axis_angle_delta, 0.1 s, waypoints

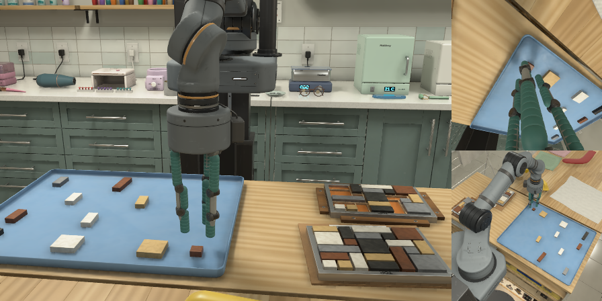R 650 86 62, 0 -1 -100, 97 -22 0, 38. Base. Camera 1324 216 406, -95 -12 -30, -12 99 0

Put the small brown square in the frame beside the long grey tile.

position: 0.7 -0.7 -1.6; rotation: -0.47 -0.84 -0.25 0.6
base: 0.0 0.0 0.0
